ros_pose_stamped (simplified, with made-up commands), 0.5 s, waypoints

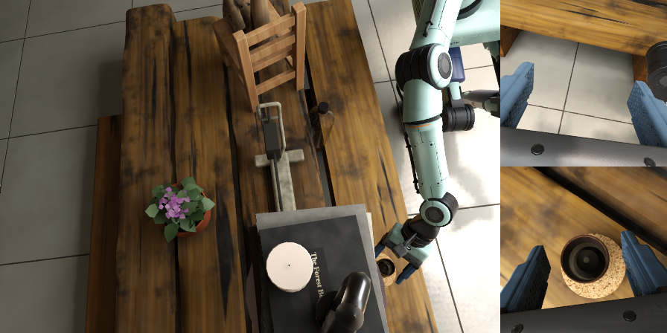R 588 -418 106, 45 -43 -78, -70 -72 0, 72. L 356 70 162, 5 -91 -42, -100 -5 0, 94. Camera 651 -656 1100, -36 -8 -93, 10 99 -12
right_pose: {position: {x: 0.5879, y: -0.4179, z: 0.1058}, orientation: {x: 0.875, y: -0.355, z: 0.306, w: 0.124}}
right_gripper: {position: 0.0716}
left_pose: {position: {x: 0.3557, y: 0.0697, z: 0.1620}, orientation: {x: 0.609, y: -0.581, z: 0.392, w: 0.372}}
left_gripper: {position: 0.0940}

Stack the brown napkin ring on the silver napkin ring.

right_pose: {position: {x: 0.5658, y: -0.3958, z: 0.1981}, orientation: {x: 0.874, y: -0.355, z: 0.307, w: 0.125}}
right_gripper: {position: 0.0903}
left_pose: {position: {x: 0.3556, y: 0.0698, z: 0.1621}, orientation: {x: 0.609, y: -0.581, z: 0.392, w: 0.372}}
